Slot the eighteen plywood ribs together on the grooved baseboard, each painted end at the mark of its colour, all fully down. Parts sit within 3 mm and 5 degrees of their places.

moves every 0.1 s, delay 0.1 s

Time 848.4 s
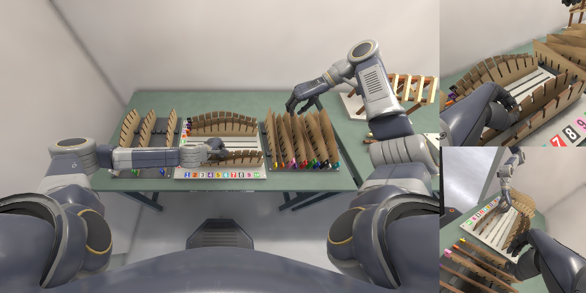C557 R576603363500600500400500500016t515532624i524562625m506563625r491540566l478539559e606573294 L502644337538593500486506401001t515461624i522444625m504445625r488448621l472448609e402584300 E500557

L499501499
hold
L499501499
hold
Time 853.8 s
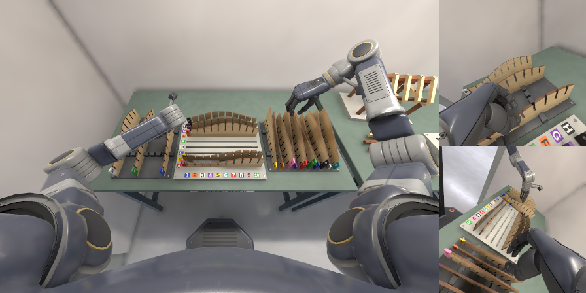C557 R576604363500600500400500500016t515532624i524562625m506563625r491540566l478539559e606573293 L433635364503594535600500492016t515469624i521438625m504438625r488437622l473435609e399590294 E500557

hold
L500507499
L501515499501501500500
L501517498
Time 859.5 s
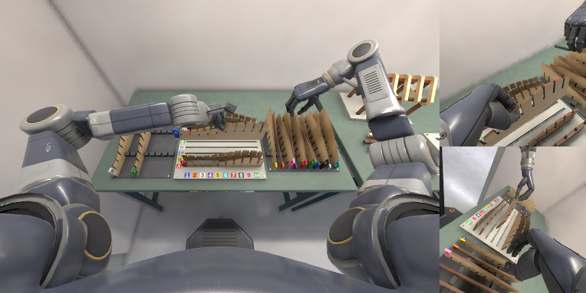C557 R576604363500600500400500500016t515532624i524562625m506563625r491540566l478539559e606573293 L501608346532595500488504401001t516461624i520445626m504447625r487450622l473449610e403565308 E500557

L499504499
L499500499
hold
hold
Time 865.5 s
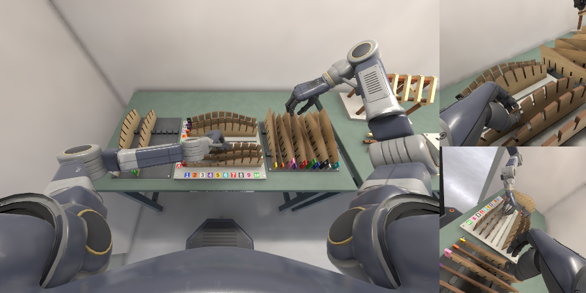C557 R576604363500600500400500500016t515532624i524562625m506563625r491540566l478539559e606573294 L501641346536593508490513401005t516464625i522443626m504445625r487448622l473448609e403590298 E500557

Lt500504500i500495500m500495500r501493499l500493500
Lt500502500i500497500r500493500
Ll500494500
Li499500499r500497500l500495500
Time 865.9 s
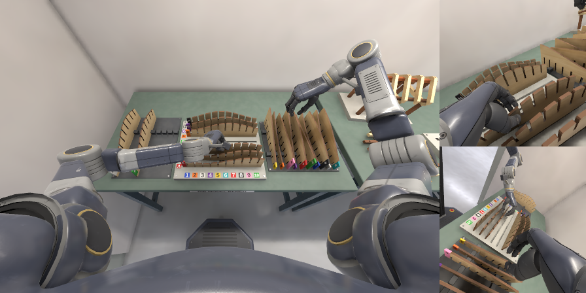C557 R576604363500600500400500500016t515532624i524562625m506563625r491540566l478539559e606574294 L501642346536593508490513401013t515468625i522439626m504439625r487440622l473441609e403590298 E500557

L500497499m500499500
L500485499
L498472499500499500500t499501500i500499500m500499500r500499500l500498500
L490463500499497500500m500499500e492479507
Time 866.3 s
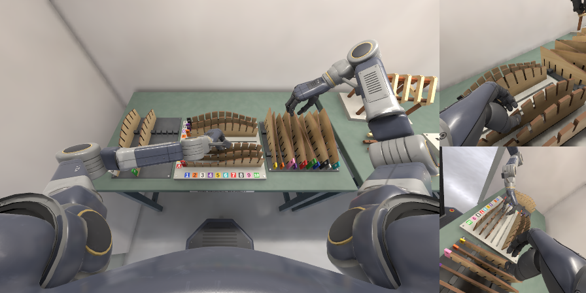C557 R576604363500600500400500500016t515532624i524562625m506563625r491540566l478539559e606574293 L501637346536593508490513401014t516468625i521439625m504439625r488438622l473436609e403589298 E500557

L480461501499493499500r500499500e487478502
L467474503499488499500e481488490
L456491504499484499500e478498480
L450499505499482499500e478502475
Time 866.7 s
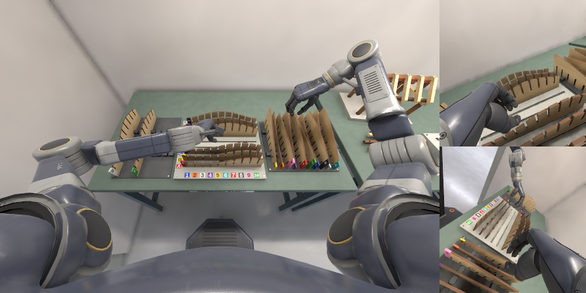C557 R576604363500600500400500500016t515532624i524562625m506563625r491540566l478539559e606574293 L491625347535593512504511401015t515468625i521438625m504438625r487437622l473435609e398582298 E500557

L450500506499482499500e480503474
L451500506499482499500e482502475
L451500505499482499500e484501476
L451500505499482500500e486500477
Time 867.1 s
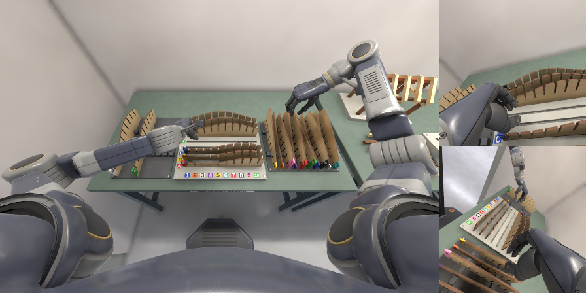C557 R576604363500600500400500500016t515532624i524562625m506563625r491540566l478539559e606573294 L466624351532592521534509406015t515468625i521438625m504438625r487437622l473435609e387582283 E500557

L451500505498482500500e488500478
L451500505498482499500e490500479
L452500506499482499500e490500481
L451499506499482499500e493499484
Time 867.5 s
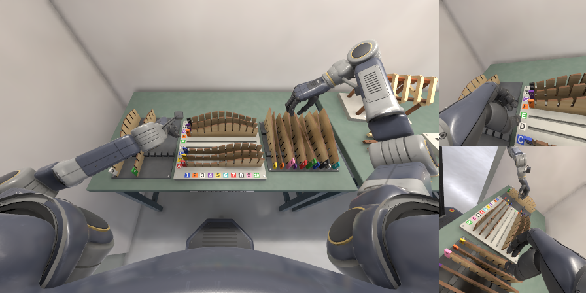C557 R576604363500600500400500500016t515532624i524562625m506563625r491540566l478539559e606574294 L448625354528593526556506417015t515468625i521438625m504438625r487437622l473435609e383583276 E500557

L451499506499482499500e494499485
L452500505499482500500e495499488
L452500505499482500500e496499490
L452500506499482499500e497499492
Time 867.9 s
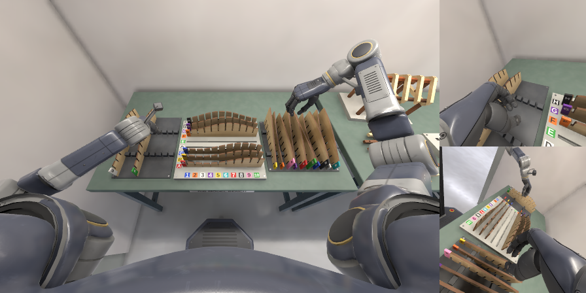C557 R576604363500600500400500500016t515532624i524562625m506563625r491540566l478539559e606573294 L426625357521593531576504435015t515468625i521438625m504438625r487437622l473435609e380582268 E500557

L452499506499482499500e498499495
L452500506499482499500e499499498
L452499506499482499500e499498500
L452499506499482500500e500497504
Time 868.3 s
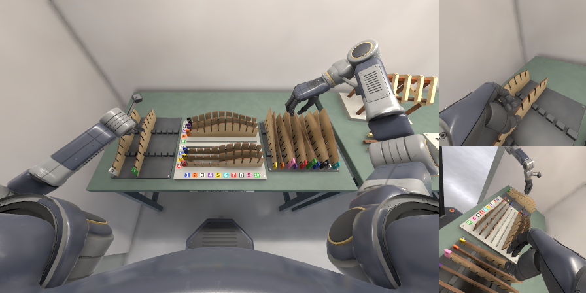C557 R576604363500600500400500500016t515532624i524562625m506563625r491540566l478539559e606573294 L405625360514593534591502458015t515468625i521438625m504438625r487437622l473435609e379582265 E500557

L452500505499482500500e500497505
L453503505499482499500e501498507
L456507505499484499500e503500509
L469515504499489500500
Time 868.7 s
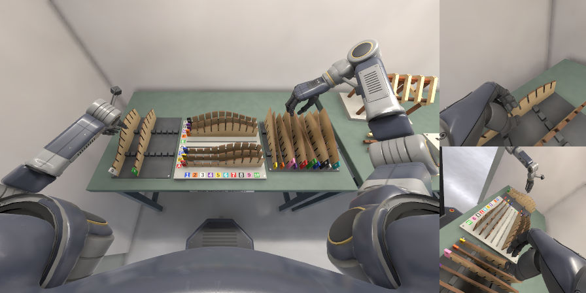C557 R576603363500600500400500500016t515532624i524562625m506563625r491540566l478539559e606573294 L383626363506594535599500484015t515468625i521438625m504438625r487437622l473435609e379581266 E500557

L484520501500494500500
L495514500500497500500
L499504499500499501500
hold
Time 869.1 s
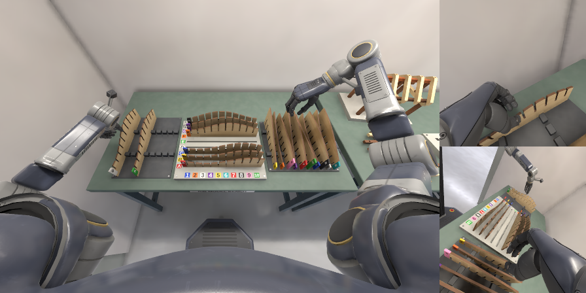C557 R576604363500600500400500500016t515532624i524562625m506563625r491540566l478539559e606574293 L377633364503594535600499492015t515468625i521438625m504438625r487437622l473435609e380583268 E500557

hold
hold
L502507499
L502514500
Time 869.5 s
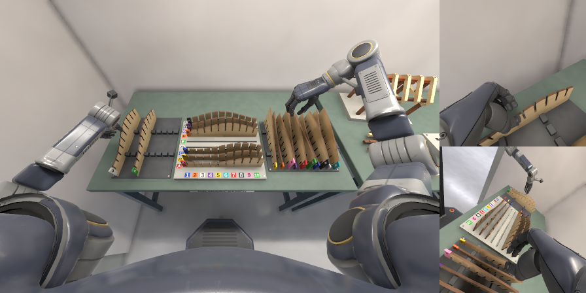C557 R576604363500600500400500500016t515532624i524562625m506563625r491540566l478539559e606574294 L377633364503594535600500492015t515468625i521438625m504438625r487437622l473435609e380583268 E500557

L502516500
L501514499501500500500e502504500
L500508498
hold
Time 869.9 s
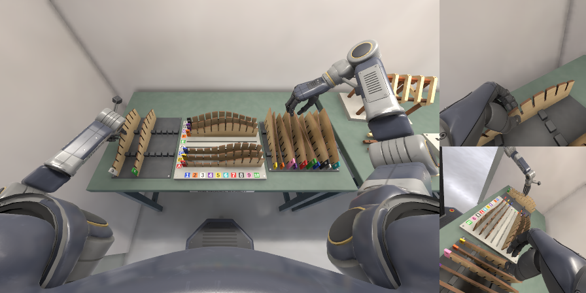C557 R576604363500600500400500500016t515532624i524562625m506563625r491540566l478539559e606573293 L377640364503594535600500492015t515468625i521438625m504438625r487437622l473435609e382586268 E500557

hold
Lt500494500i500504500m500504500r500504500l500505500
Lt500493500m500505500r500505500l500506500
Li500505500m500505500r500505500l500506500
Lt500494500i500505500m500505500r500505500l500506500
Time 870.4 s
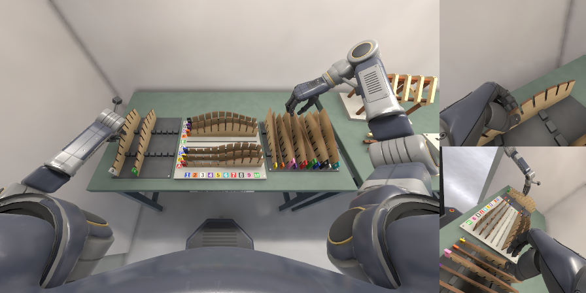C557 R576604363500600500400500500016t515532624i524562625m506563625r491540566l478539559e606573294 L377640364503594535600500492009t515464625i521441625m504441625r487440622l472439610e382586268 E500557

Lt500494500i500505500m500505500r500505500l500506500
Lt500499499i500500499m500505500r500505500l500505500
Lt501492497i500503499m500501499r500505500l500504500
Lt502484494i500507498m500502498
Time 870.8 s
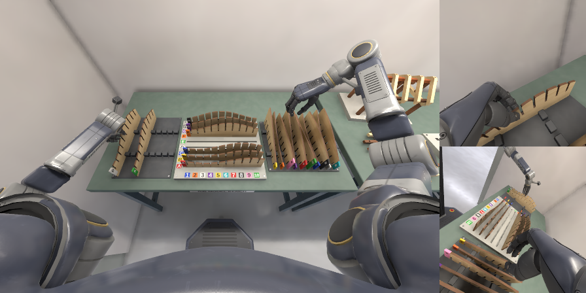C557 R576604363500600500400500500016t515532624i524562625m506563625r491540566l478539559e606574294 L377639364503594535600500492003t515462626i521444626m504445626r487446622l472446610e381586268 E500557

Lt502476491i499510497m500504497r500503499
Lt502477491i499511496m500505497r501504498
Lm500506497r501505498
hold
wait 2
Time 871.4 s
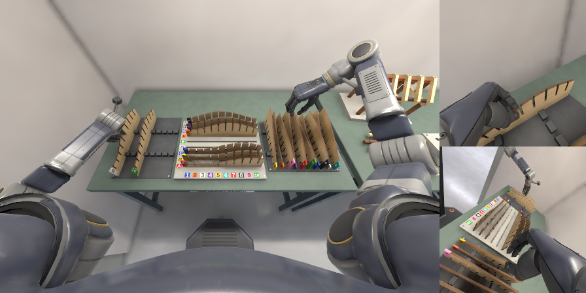C557 R576604363500600500400500500016t515532624i524562625m506563625r491540566l478539559e606573294 L377639364503594535600500492001t515460625i521444626m503445625r487447623l472448610e382586268 E500557

hold
L501500499
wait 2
L501490499
L501478499500501500500
L500465499501503502500e493485500
L501456499502504503500e491481499
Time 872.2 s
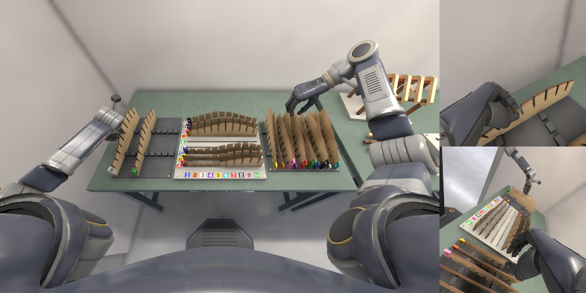C557 R576604363500600500400500500016t515532624i524562625m506563625r491540566l478539559e606573293 L378635364503594535600500491001t515460625i521444626m503445625r487447623l472448610e381585267 E500557

L500449499502503503500t501478491i499513495m501504498e491478500
L500446499e493477504
L503445499501502501500e494475505
L509449499500504500500e495477505
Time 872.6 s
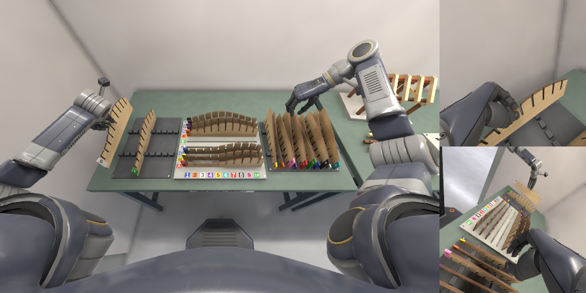C557 R576603363500600500400500500016t515532624i524562625m506563625r491540566l478539559e606573294 L377614364501593537599504487000t516460625i520443626m504445625r487449622l472448610e377575267 E500557

L524464497500509500500e497484504
L541481496500515500500e499492503
L549492495500518500500e501499503
L551497495500519500500e502500505
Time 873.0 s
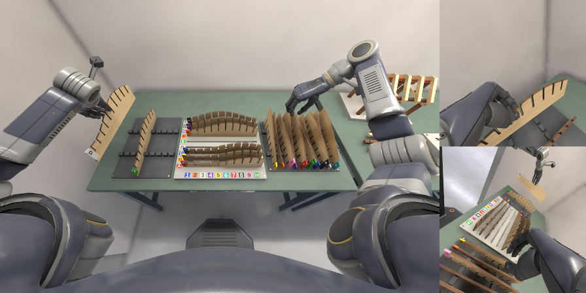C557 R576604363500600500400500500016t515532624i524562625m506563625r491540566l478539559e606573294 L388599363506593537596505474000t516460625i520443626m504445625r487449622l472448610e376568268 E500557

L551500496500519500500t500479491e504501509
L551499496500519501500e504500511
L551499496499519500500e504500512
L550499495499518500500e505500514
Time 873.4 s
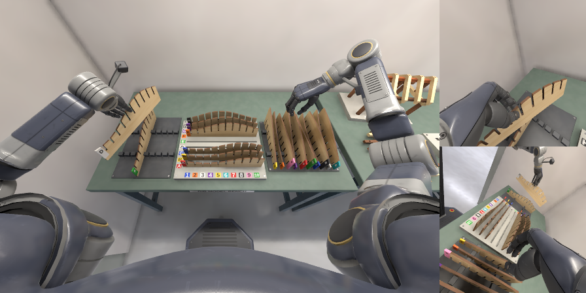C557 R576604363500600500400500500016t515532624i524562625m506563625r491540566l478539559e606573294 L410598362514593533585505448000t516460625i520443626m504445625r487449622l472448610e376568271 E500557

L551499495500518500500e506500516
L551499496500519500500e508501518
L550499496500519500500e510500520
L550499496500519500500e512499522
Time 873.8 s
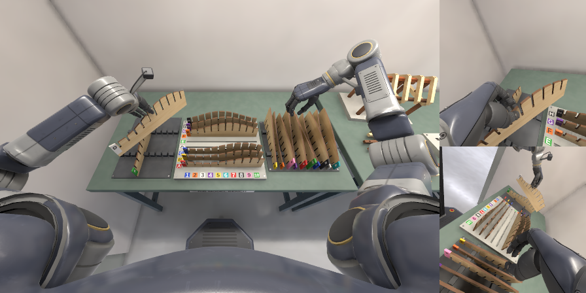C557 R576604363500600500400500500016t515532624i524562625m506563625r491540566l478539559e606573294 L433598360523594527567505426000t515460625i520443626m504445625r487449622l472448610e379568278 E500557

L551498496500519500500t499479492e512497523
L551498496499519500500e513497524
L551499496499519501500e516497526
L550499496500518500500e518499525
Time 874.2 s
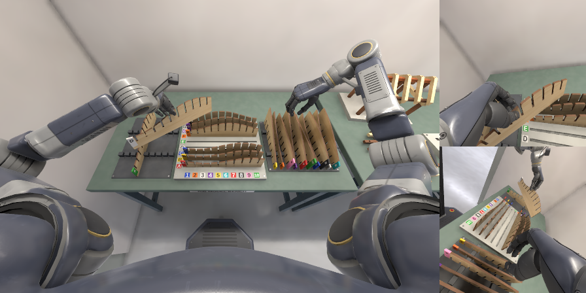C557 R576604363500600500400500500016t515532624i524562625m506563625r491540566l478539559e606573294 L455598358529594519543505410001t515460625i520443626m504445625r487449622l472448610e384567287 E500557

L550498496500518500500e520499525
L550498496500519500500e522498525
L551498496500519500500e524497525
L550500496500518500500e526498524
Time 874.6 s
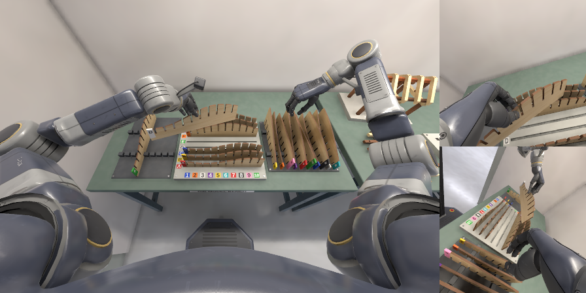C557 R576604363500600500400500500016t515532624i524562625m506563625r491540566l478539559e606573293 L478598357532594510516504401001t515460625i520443626m504445625r487449622l472448610e393566299 E500557

L548506496500517500500e526502521
L542513496500516500500e525505517
L527519497500510500500
L511521498500504500500
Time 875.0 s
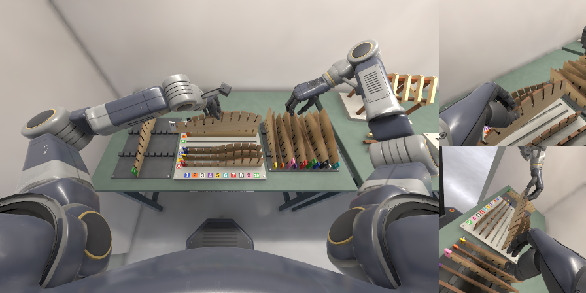C557 R576604363500600500400500500016t515532624i524562625m506563625r491540566l478539559e606573293 L499601355532595500490504401001t515460625i520443626m504445625r487449622l472448610e404566308 E500557

L501514498
L498504498501500499500
Lt498479491i500514494m500503499r501504498
L499499499
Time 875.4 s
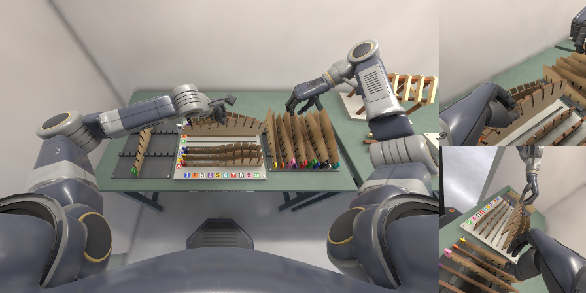C557 R576604363500600500400500500016t515532624i524562625m506563625r491540566l478539559e606573293 L502607355532595499486504401001t515460625i520443626m504445625r487449622l472448610e406570308 E500557

hold
hold
hold
hold
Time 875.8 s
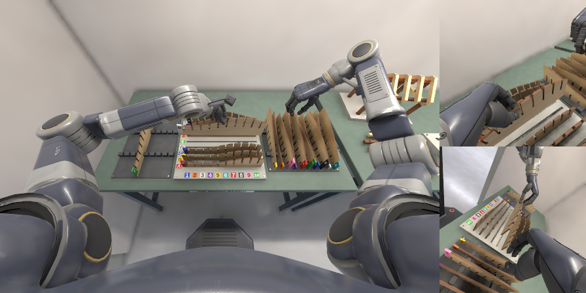C557 R576604363500600500400500500016t515532624i524562625m506563625r491540566l478539559e606573293 L502607355532595500487504401001t515460625i520443626m504445625r488449622l472448610e405570308 E500557

hold
L498499499
L497498499
hold
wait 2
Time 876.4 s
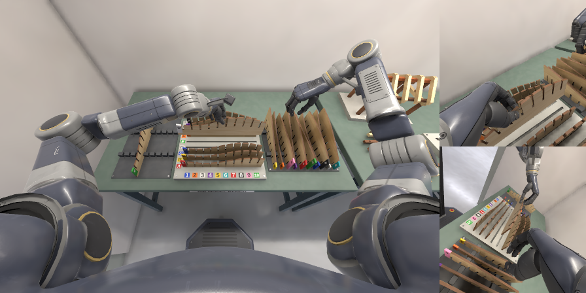C557 R576604363500600500400500500016t515532624i524562625m506563625r491540566l478539559e606573293 L501607355532595500487504401001t515460625i520443626m504445625r488449622l472448610e405570308 E500557

L499513499501504500500
L498527499501507500500e494513492
L498538499501505500500e498518492
L499542498501503500500e501522492
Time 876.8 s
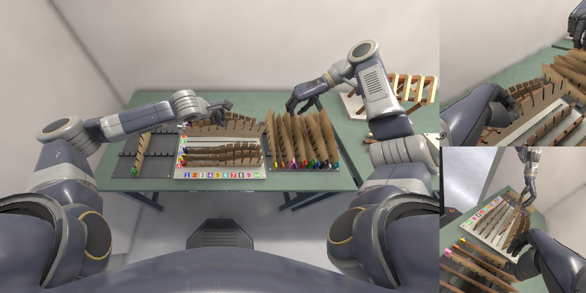C557 R576604363500600500400500500016t515532624i524562625m506563625r491540566l478539559e606574293 L501615355532595499480505402001t515459625i520443626m504445625r488449622l472448610e404575305 E500557

L499538498500501500500e502520493
L499528499
L499518498
L499512498
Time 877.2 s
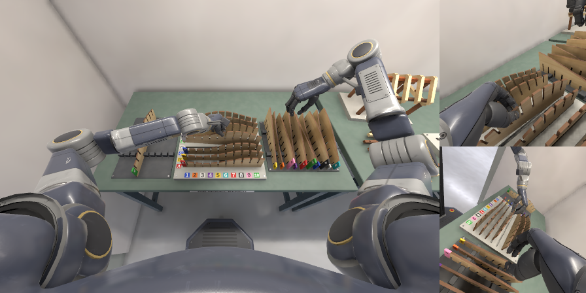C557 R576604363500600500400500500016t515532624i524562625m506563625r491540566l478539559e606573293 L501630355532595498479505402001t515460625i520443626m504445625r488449622l472448610e404583302 E500557

L499506499500499500500
L499503499500498500500
L499501499500497500500
L500501499500497500500
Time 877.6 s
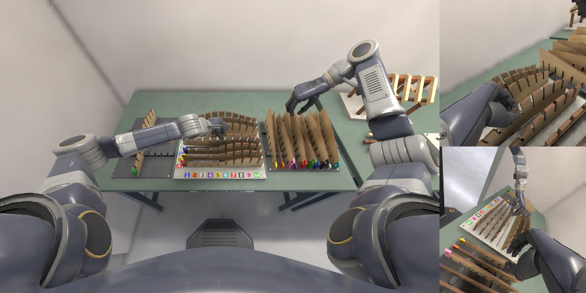C557 R576604363500600500400500500016t515532624i524562625m506563625r491540566l478539559e606573293 L501633355532595499480505402001t515460625i520443626m504445625r488449622l472448610e405584302 E500557

L500501499501497500500
hold
L499500499500500500500t498480492r500504498
L499501499500502500500
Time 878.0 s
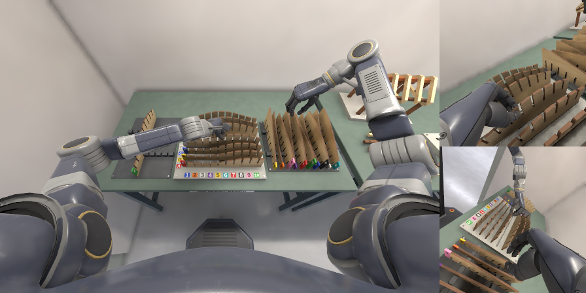C557 R576604363500600500400500500016t515532624i524562625m506563625r491540566l478539559e606573293 L501634355532595500484506401001t515460625i520443626m504445625r488448622l472448610e405586302 E500557

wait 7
L499500499
hold
hold
hold
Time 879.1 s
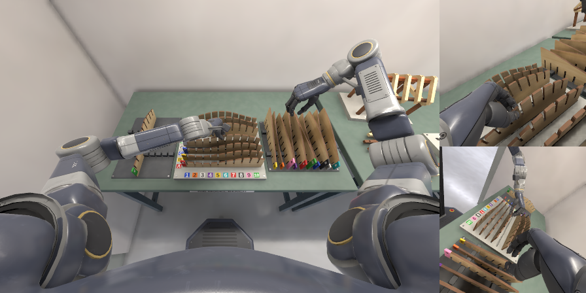C557 R576604363500600500400500500016t515532624i524562625m506563625r491540566l478539559e606573293 L501634355532595500483506402001t515460625i520443626m504445625r487449622l472448610e405586301 E500557

L501501498501501500500
L503503497502501499500
L504504498
L505504498
L503505498500500498500
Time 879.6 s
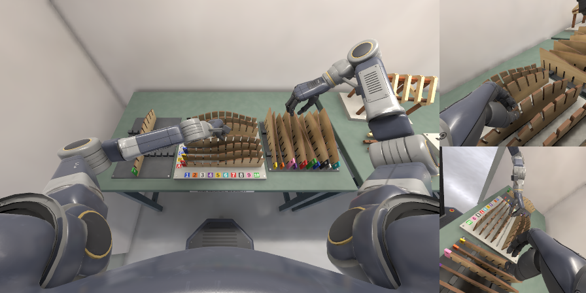C557 R576604363500600500400500500016t515532624i524562625m506563625r491540566l478539559e606573294 L502635355533594501482507402001t515460625i520443626m504445625r487449622l472448610e406587301 E500557

L500506499500500497500
L498508498500500497500
L497509498500501497500e495504493
L499507498500501497500e497502496
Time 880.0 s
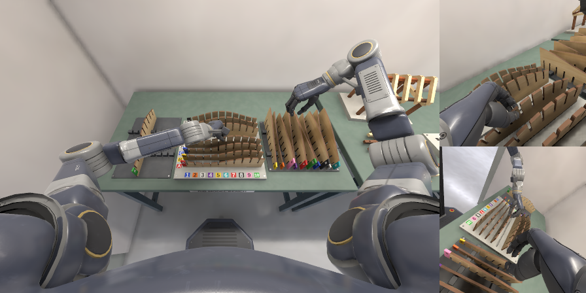C557 R576604363500600500400500500016t515532624i524562625m506563625r491540566l478539559e606573294 L502638355536593501482508402001t514460625i520443626m504445625r487449622l472448610e405590298 E500557

L500504498500500499500
L499503499
L499502499
hold
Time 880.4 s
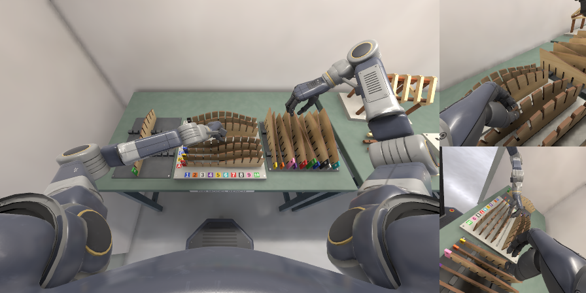C557 R576604363500600500400500500016t515532624i524562625m506563625r491540566l478539559e606573294 L502638355538592502482509402001t514460625i520443626m504445625r487449621l472448610e404590298 E500557

hold
hold
L499499499500500500500
hold
hold
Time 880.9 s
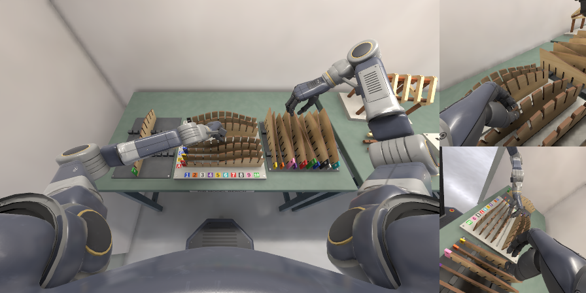C557 R576604363500600500400500500016t515532624i524562625m506563625r491540566l478539559e606573294 L501638355538592501482509402001t514460625i520443626m504445625r487449622l472448610e404590298 E500557

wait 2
L500500499t498486495i500510496m500502499r501502499
Lt499496499i500503499m500501500r500501500
Lt500501500i500499500m500499500r500499500l500499500
Lt500502500i500498500m500498500r500498500l500497500
Lt500503500i500497500m500496500r500496500l500496500
